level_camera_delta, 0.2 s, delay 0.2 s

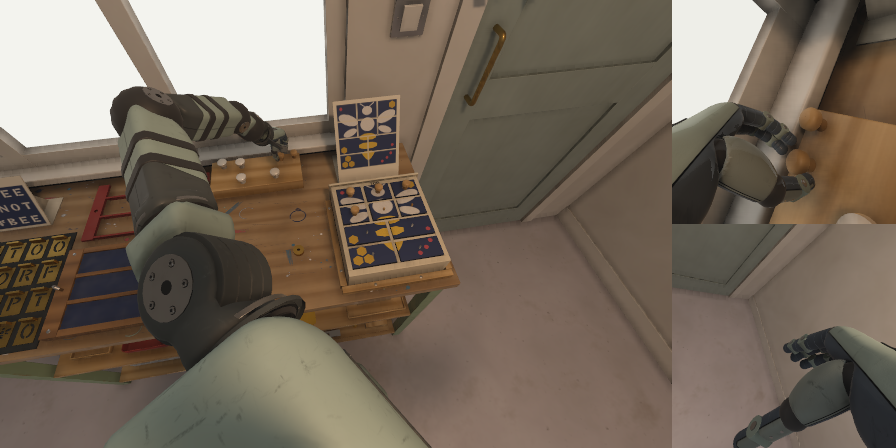R 519 357 -72, 0 100 0, 73 0 69, 81, tips 13 -10 103, 18 89 104, 3 90 105, -11 90 102. L -176 648 657, -2 100 0, -29 -1 -96, 31, tips 13 -18 104, 20 -61 105, 5 -61 105, -8 -34 55. Base. Head 47 58. Camera 716, 0 85 52, 100 0 0

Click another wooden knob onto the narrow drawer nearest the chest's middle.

R500500500500500500500 L500500499500500500494t500496500i500505500m500504500r500500500 B500500500 E500500
